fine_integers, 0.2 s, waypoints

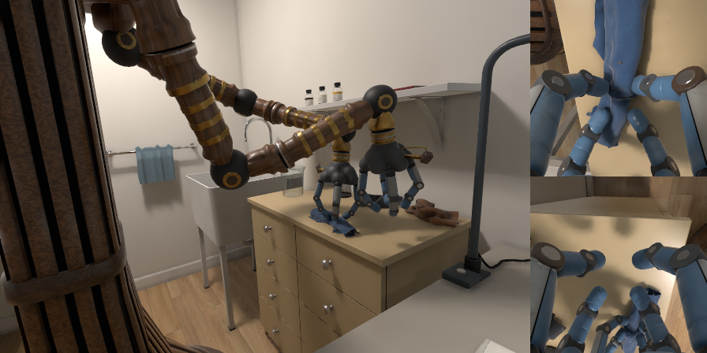R 645 -327 259, 17 0 -99, -69 71 -12, 50, tips 0 -35 179, 35 0 179, 0 35 179, -35 0 179. L 627 -135 186, -15 0 -99, 73 68 -11, 43, tips 0 33 178, 29 0 177, 0 -30 177, -30 0 177. Base. Camera 0 -781 494, 48 86 -18, 86 -50 -7
64547,-32748,25868,-11357,27564,-1017,4995,0,-3505,17862,3510,9,17864,4,3450,17902,-3528,-27,17888,62726,-13473,18629,-12018,-27515,839,4310,0,3298,17754,2913,-28,17701,2,-2973,17679,-2963,18,17708,0,0,0

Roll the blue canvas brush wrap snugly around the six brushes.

64541,-32717,25892,-11359,27562,-1026,5037,0,-3537,17874,3520,15,17860,3,3438,17906,-3517,-37,17892,63846,-13439,20455,-12275,-28123,465,4369,0,3269,17742,3144,-27,17793,1,-3162,17779,-3143,19,17800,3,-1,0
